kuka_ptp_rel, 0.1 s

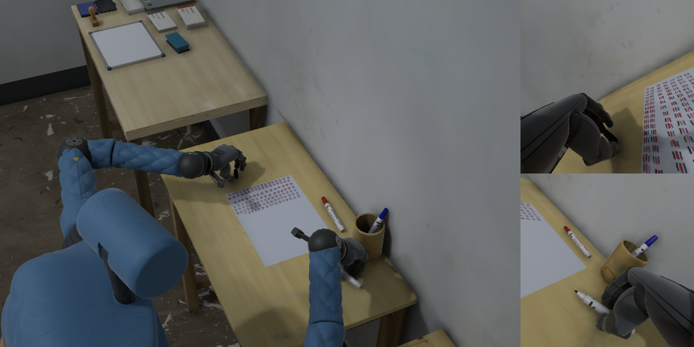R joints 100 -1 -75 66 50 -71 49, 712 100 13, -2 7 -100, 95 32 0, 25, tips 17 26 124, 25 68 125, 6 67 124, -14 68 121. L joints 70 92 -60 118 27 -60 82, 598 547 21, 31 21 -93, -78 -50 -37, 26, tips 17 -26 124, 25 -68 125, 6 -68 125, -13 -40 66. Torso joints 107. Camera 137 -814 1269, 28 70 -66, 92 -39 -2

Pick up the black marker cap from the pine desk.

R: GRIP(25.4)
L: GRIP(26.6)
